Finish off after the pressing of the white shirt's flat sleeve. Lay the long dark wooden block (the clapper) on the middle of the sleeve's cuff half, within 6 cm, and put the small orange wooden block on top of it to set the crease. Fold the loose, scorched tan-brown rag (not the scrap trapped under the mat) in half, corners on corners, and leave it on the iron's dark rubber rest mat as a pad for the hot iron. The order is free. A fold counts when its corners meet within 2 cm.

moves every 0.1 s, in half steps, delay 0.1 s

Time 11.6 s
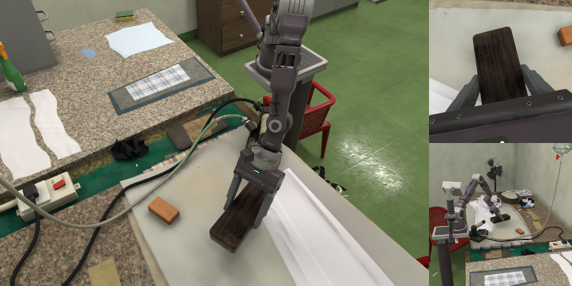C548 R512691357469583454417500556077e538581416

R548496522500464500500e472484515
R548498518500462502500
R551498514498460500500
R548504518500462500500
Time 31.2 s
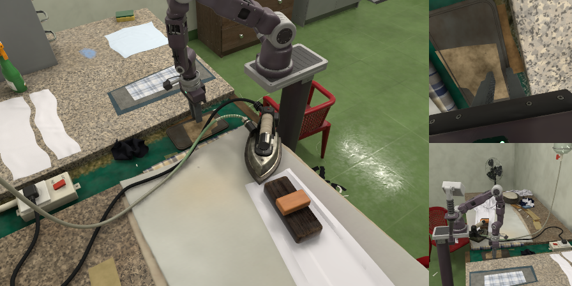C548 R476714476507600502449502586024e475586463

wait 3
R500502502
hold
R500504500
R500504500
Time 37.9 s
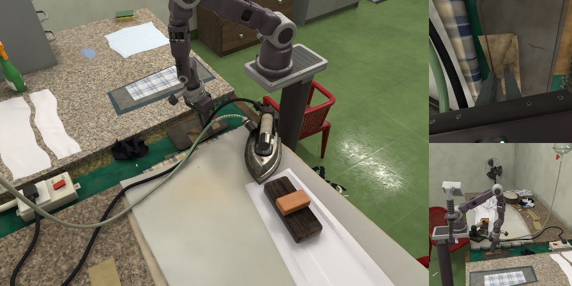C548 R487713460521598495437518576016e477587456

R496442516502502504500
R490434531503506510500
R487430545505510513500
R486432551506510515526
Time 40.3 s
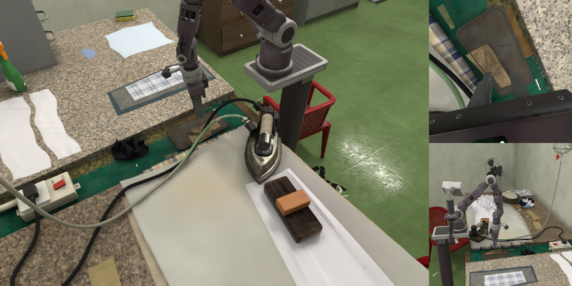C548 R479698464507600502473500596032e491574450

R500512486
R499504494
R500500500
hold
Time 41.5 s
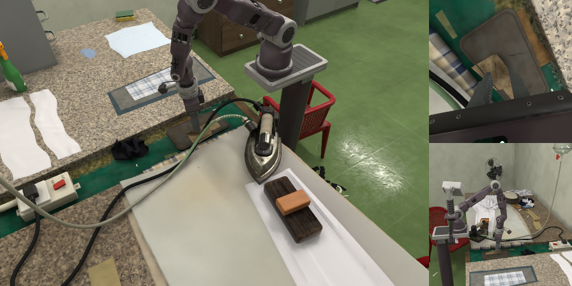C548 R476709459509600502475500597032e487584443

R498514498
hold
hold
R500500500500500500468
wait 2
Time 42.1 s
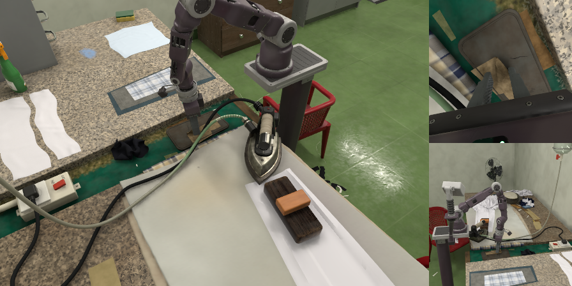C548 R476711458509600502475500597032e484586443

hold
hold
hold
R500500500500502500500
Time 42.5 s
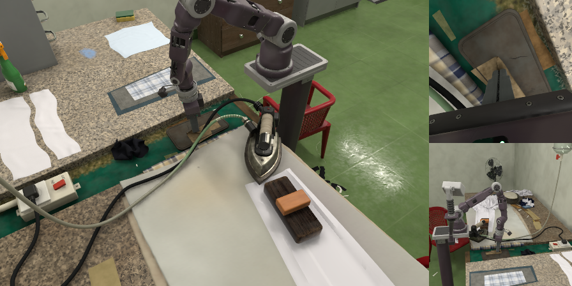C548 R476711458509600502475500597001e484587443

R503498494498508500500
R503496488498514498500
R506500483496520498500
R507506479496524498500e501508492
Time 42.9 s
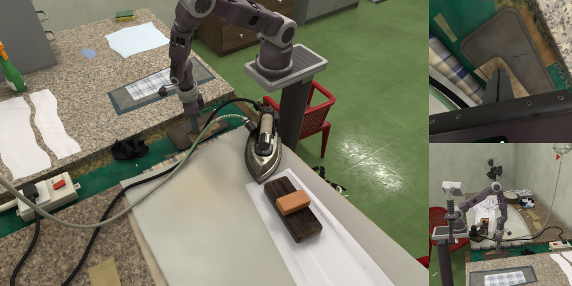C548 R476711456510600500484502599001e485586443

R507510479496524498500e497512492
R504512480496522496500e495512495
R503508488496514498500e494508501
Re498502502
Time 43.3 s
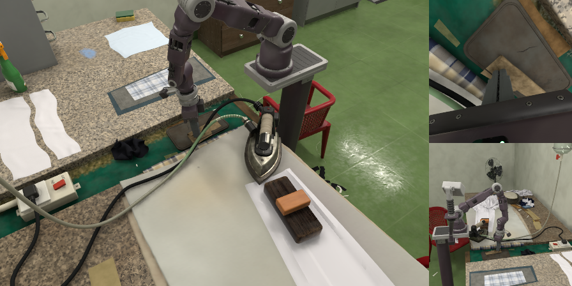C548 R477713453512599496498504600001e484588442

hold
hold
R502500500
R504502500
R504504500
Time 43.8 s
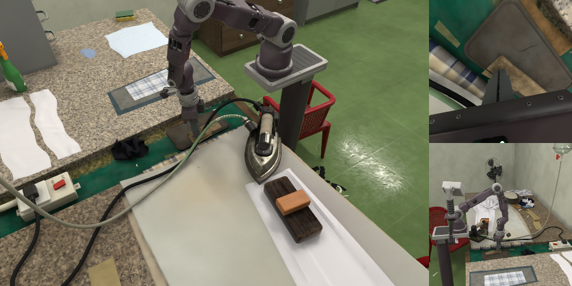C548 R477713453511599496499505600001e484589442

R504504500
hold
hold
hold
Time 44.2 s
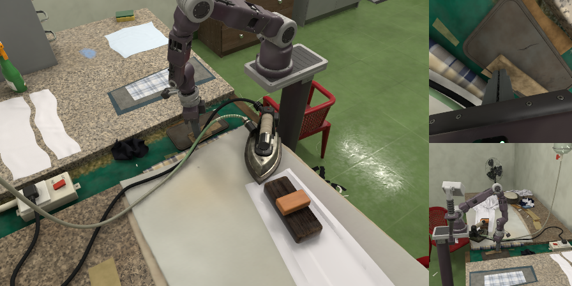C548 R478714453511599496499505600001e484589442

R500500500500502500515
hold
hold
hold
hold
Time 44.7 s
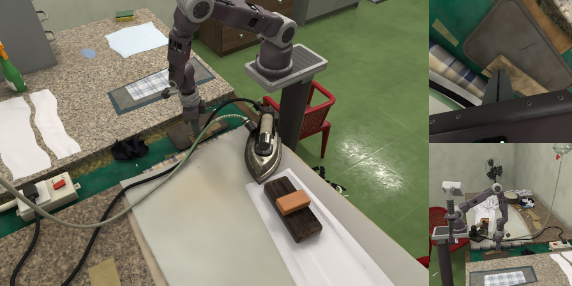C548 R478714453511599496500505600008e484589442

hold
R500488500
R500468498
R500454502500496500500
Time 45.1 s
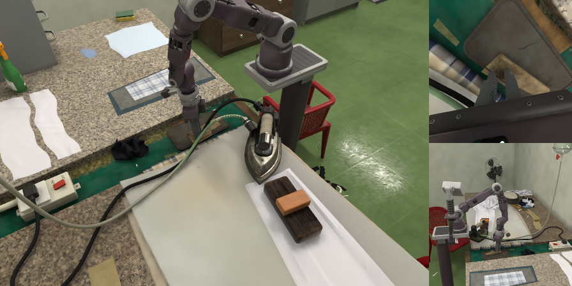C548 R478712453511599495500505600016e484588442

R501450512500488502500
R499450528502480504500
R499450544501472506500
R498452554501466506508
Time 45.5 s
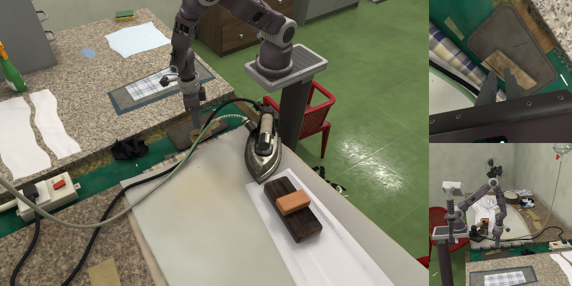C548 R478701456509600497490504599016e490579444

R497454556501466506500
R498456552501468506534
R498460548501470506500
R498460548501470506540
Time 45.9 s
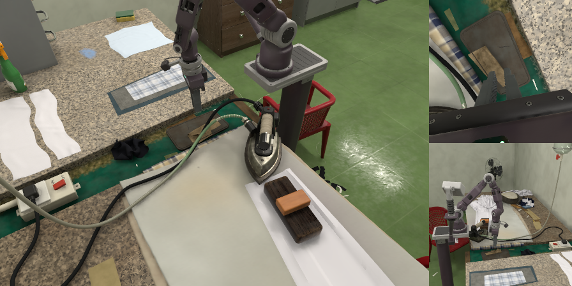C548 R478691468504600498466503594023e494570452

R499462546501472506540
R500468538502476504530
R499476528502484502500
R498486516502490502500
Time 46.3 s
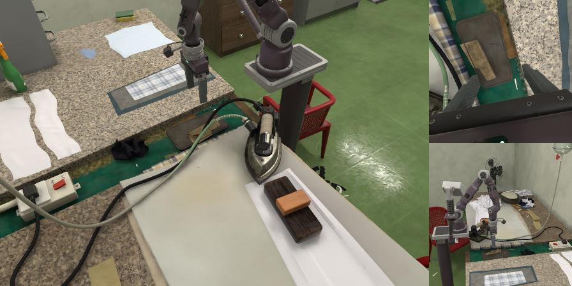C548 R478683477500600499448501586085e500562461

R499494508
hold
hold
hold
R499512490500508498480
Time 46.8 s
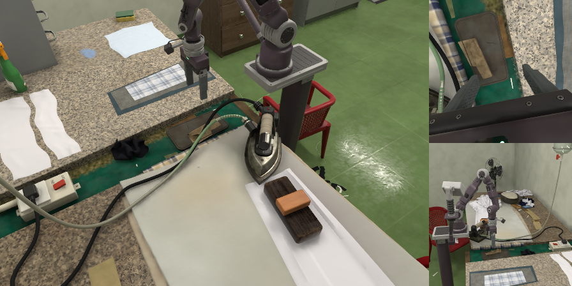C548 R478682478500600500447500585085e501561462

R498524480500516498460
R497532473500522498460
R498534470500524496460
R498536468498526496460
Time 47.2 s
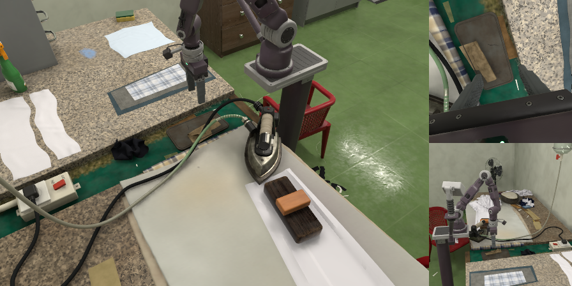C548 R477687474501600500455501589059e498565458

R498536468498526498460
R498538466498528498466e476530481
R500542464498530496500e475536477
R503548460498532496500e473542475
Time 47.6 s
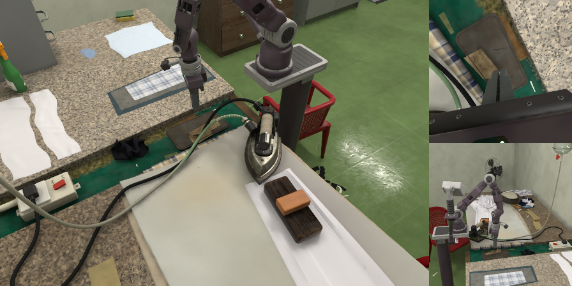C548 R477695467504600499473502596000e492571452

R505552460498532496500e475544473
R504548466498526496500e476542479
R501542476500518498500e477536489
R500540484500510500500e476532497
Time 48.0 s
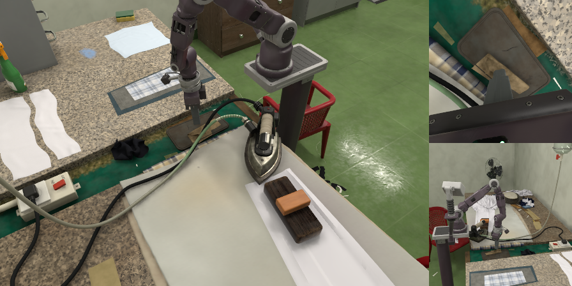C548 R477706459507600498497503600000e486583446

R499538490e473532503
R501528490e482522502
R501516488e492514497
R499506488e501506492
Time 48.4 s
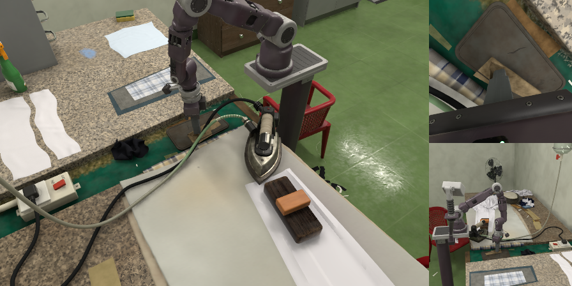C548 R477713457507600498500502600000e482587446

R499500488e505502491
R501500492e505500495
Re500500498
hold
